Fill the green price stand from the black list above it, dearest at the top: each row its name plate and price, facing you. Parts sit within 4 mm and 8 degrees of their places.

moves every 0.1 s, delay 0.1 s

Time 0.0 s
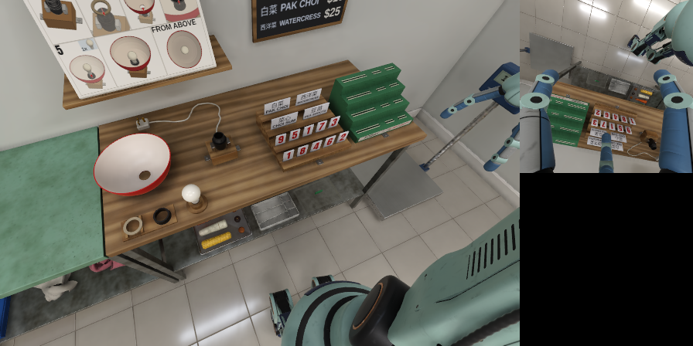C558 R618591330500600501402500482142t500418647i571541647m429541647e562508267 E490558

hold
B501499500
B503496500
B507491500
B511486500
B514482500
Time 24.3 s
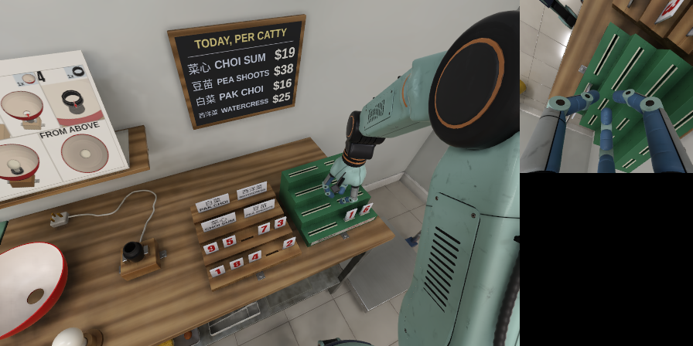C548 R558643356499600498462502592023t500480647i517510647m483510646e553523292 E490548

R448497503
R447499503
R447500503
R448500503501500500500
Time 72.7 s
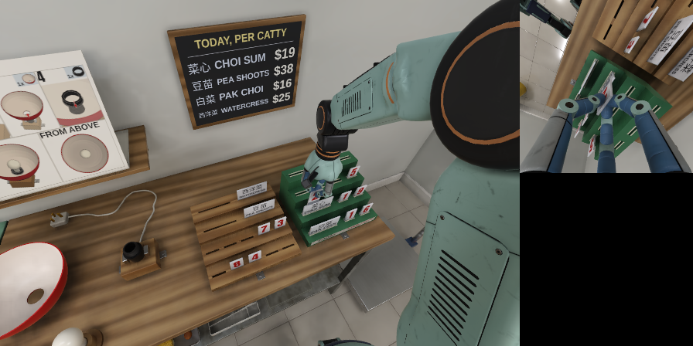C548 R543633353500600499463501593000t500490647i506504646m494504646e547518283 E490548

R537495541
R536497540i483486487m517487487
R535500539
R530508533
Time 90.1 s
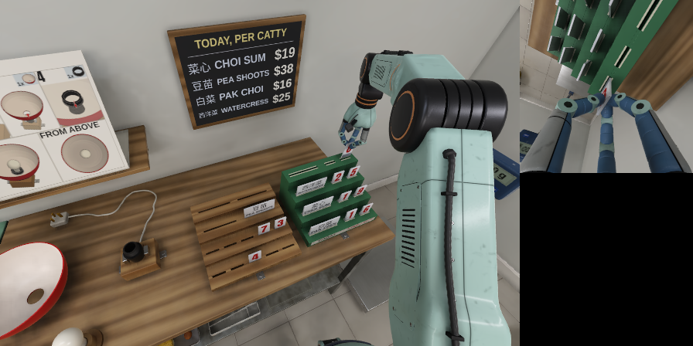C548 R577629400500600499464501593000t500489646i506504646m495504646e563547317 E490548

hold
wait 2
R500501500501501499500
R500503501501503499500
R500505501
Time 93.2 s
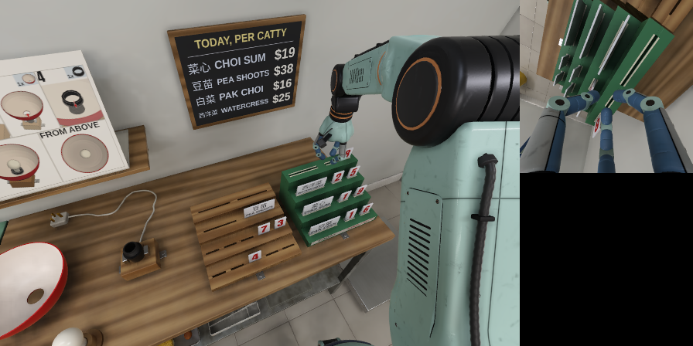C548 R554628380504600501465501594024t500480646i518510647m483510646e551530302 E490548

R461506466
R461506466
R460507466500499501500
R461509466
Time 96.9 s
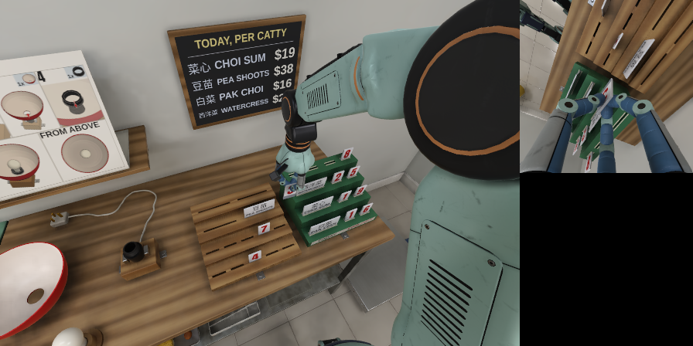C548 R524626354500600500463500593000t500490646i506505645m495504645e542518283 E490548

R536494537
R536497537
R537499537
R537500538
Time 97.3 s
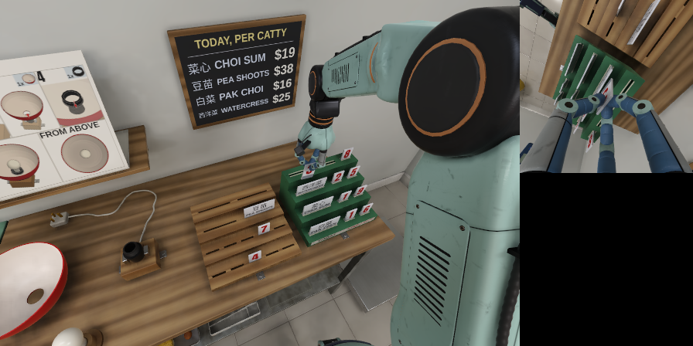C548 R539622370500600499463501593000t500490646i506505645m495504645e546523292 E490548

R536500537
R535501536
R530506531
R523511524
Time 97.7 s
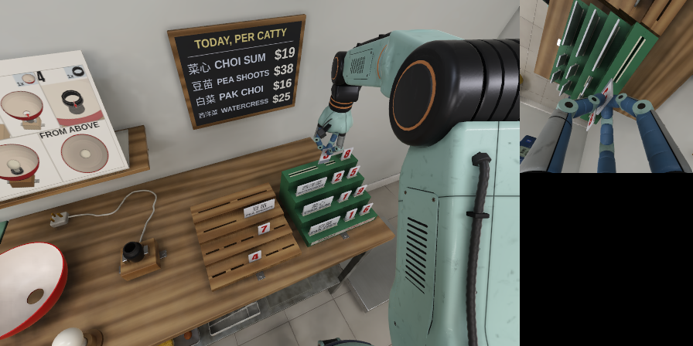C548 R555622386500600499463501593000t500490646i506505645m495504645e552532305 E490548

R514513514
R505513505
R500510501
R500506500t500515491m515488488
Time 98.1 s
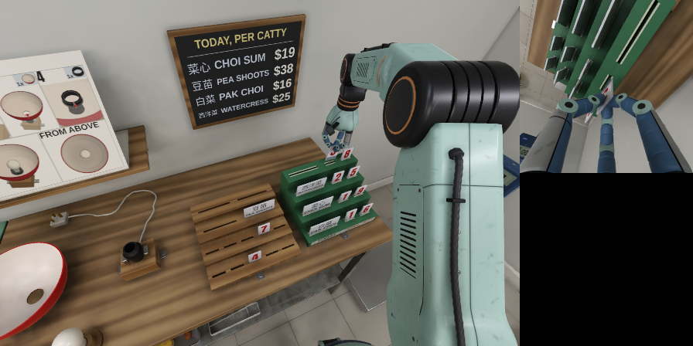C548 R562627393500600499463501593000t500490646i506505645m495504645e555539311 E490548

hold
hold
hold
R499500500
hold
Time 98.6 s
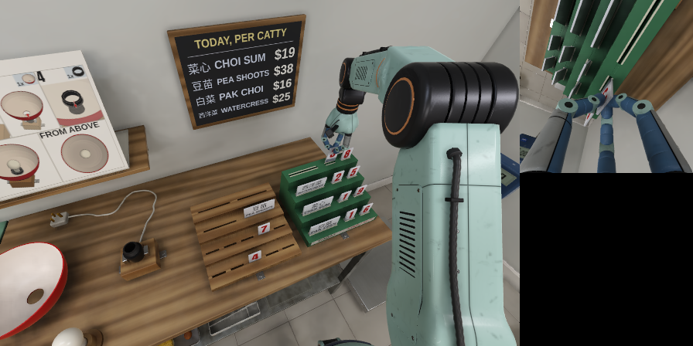C548 R562629393501600500463500593000t500490646i506505645m495504645e555539311 E490548

hold
hold
R501501500500497500500
R501502500500494500500
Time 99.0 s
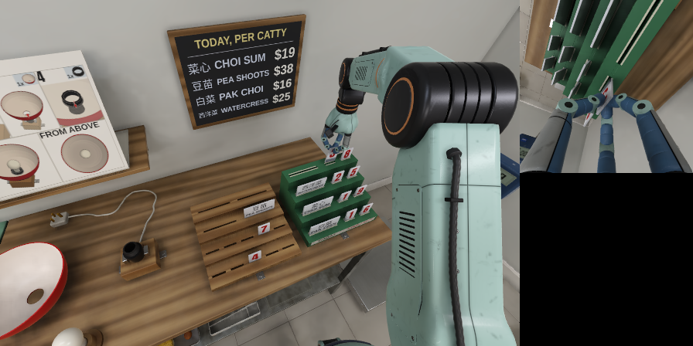C548 R562629393501600500462500593000t500490646i506505645m495504645e555539311 E490548

R501503500
R500504500500498500500
R500505500
R500506500
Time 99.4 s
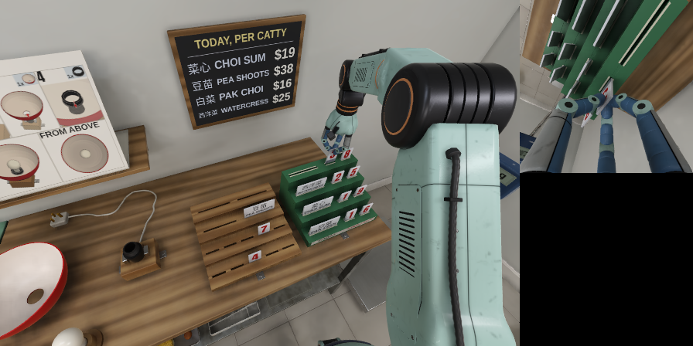C548 R562630393501600500457500590000t500490646i506505645m495504645e555540312 E490548

R499507500500500499500
R498509500500500498500
R498509500499500498500
R499507500499500498500
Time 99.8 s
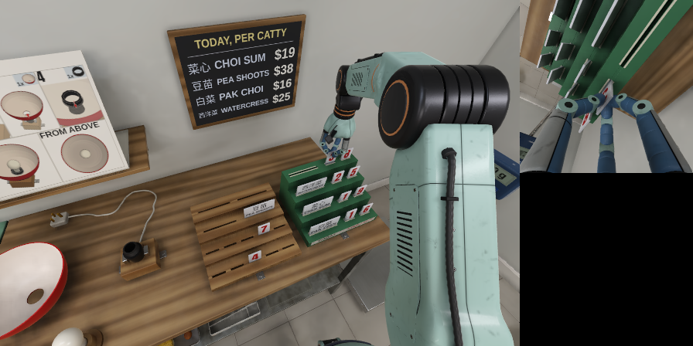C548 R562634393502600500457501590000t500490646i506505645m495504645e555541312 E490548

R499504500t501516491m514487489
hold
R500500500
hold
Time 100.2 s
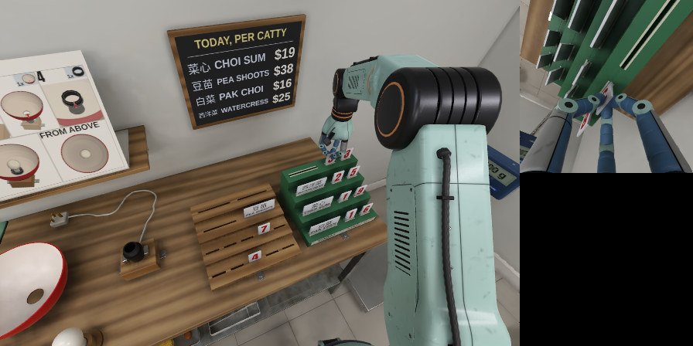C548 R562635393504600499457503590000t500490646i506505645m494504646e554542313 E490548

Rt500512494i488492492m511490492
R500501500t500504498i496497498m504497498
Rt500499500i501501500m499501500
Rt500497500i503502500m497502500
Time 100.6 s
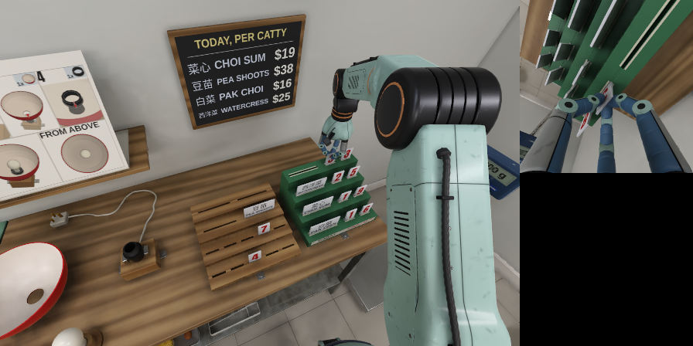C548 R562636394504600499457503590001t500489647i506505645m494504646e554542313 E490548

R500500500t500495500i504502500m496502500
R500494500t500491500i508503501m491504500
R500487500i508503501m491504500
R500480500t500496500
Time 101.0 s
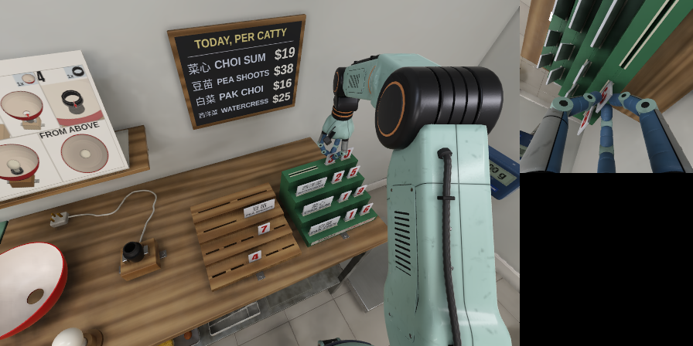C548 R562634393504600499457503590014t500482647i511508646m488507646e554541313 E490548

R498475499i504502501m496502501
R491476495500501500500t500501500
R481481489
R468492482500501500500i501500500
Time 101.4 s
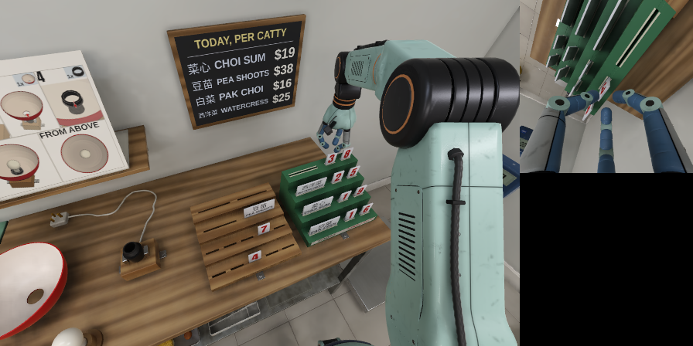C548 R559624392504600499458502591023t500480647i516510646m483510647e553538310 E490548

R457503476500501501500
R453512474500501501500
R453516474500501501500
R453517474500502501500
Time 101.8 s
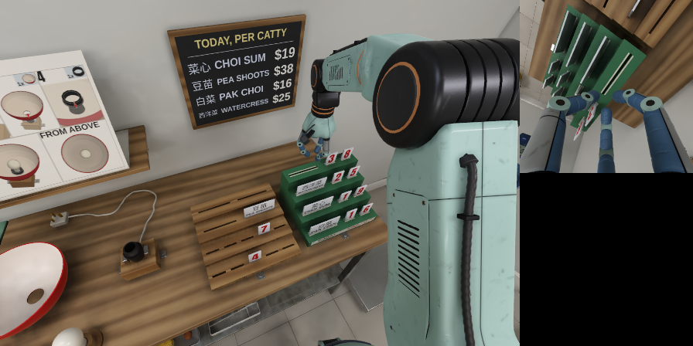C548 R541626382503600500459502591024t500480647i517510646m483510647e547531303 E490548

R454518474
R454518474500501501500
R454518474500501502500
R454519474500502502500
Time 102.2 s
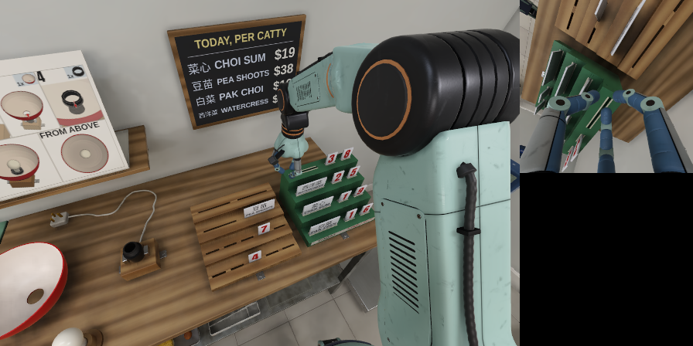C548 R520634370502600500461501592024t500480647i517510646m483510647e539528298 E490548

R456521475
R463525479
R471528483
R482524490
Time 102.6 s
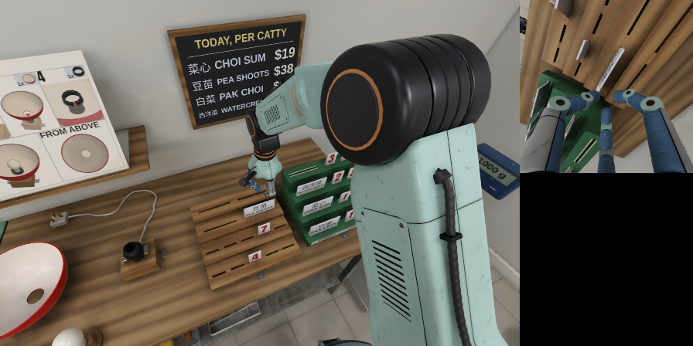C548 R502644360501600500463500593024t500480647i517510646m483510647e531529297 E490548

R493518496
R498512499
R500506500500501501500
R500503500
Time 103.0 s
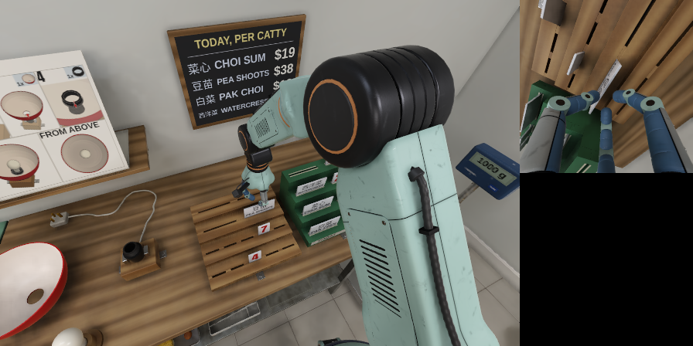C548 R499651358501600500463500593024t500480647i517510646m483510647e528532299 E490548

hold
hold
hold
R500508500t500505500i496498500m505497500
R500516499
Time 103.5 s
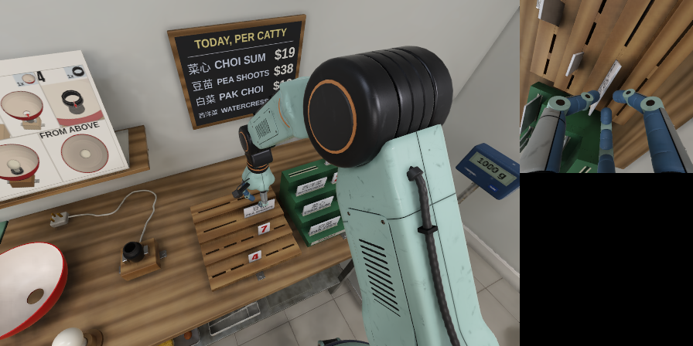C548 R499652358500600500463500593024t500480647i517510646m483510647e528532299 E490548

R500515499t500505500i496498500m505497500
R500511499t500505500i496497500m505497500
R501507499t500505500i496497500m505497500
R501504499t500505500i496497500m505497500
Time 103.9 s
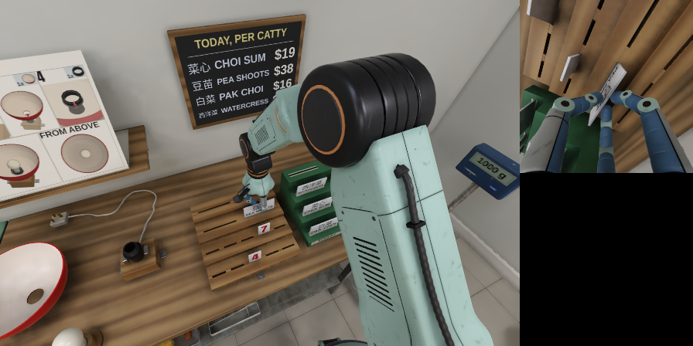C548 R499658358500600500463500593013t500486647i513508647m488507647e526535302 E490548

R500502499t500501500i495498500m506497499
Ri499500500m506496499
R500495500t500505497i495497497m506496496
R500486500t500512494i489493492m512492491
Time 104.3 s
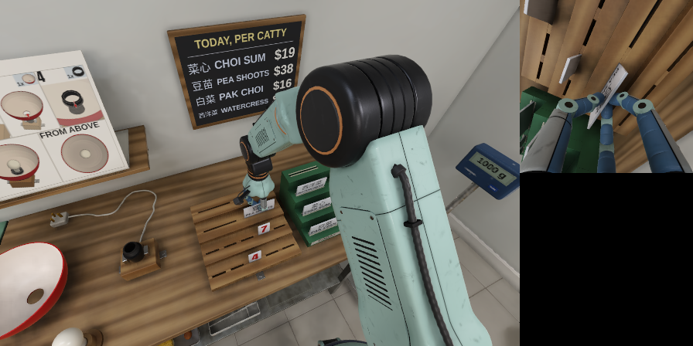C548 R499659357500600500463500593005t500488647i509506647m493505648e526535302 E490548

R500476500t500517490i482489487m518489485
R500467500t500517491m518488486
R500457501i483489488m517488487
R502451501
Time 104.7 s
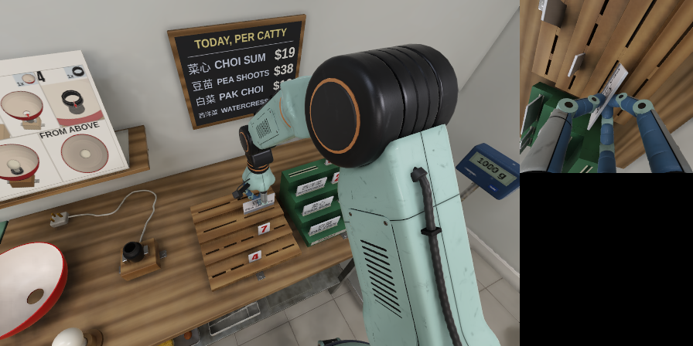C548 R499649357500600500463500593000t500490646i507505645m495505645e528531298 E490548

R508451505
R516456511
R526466519
R535476524
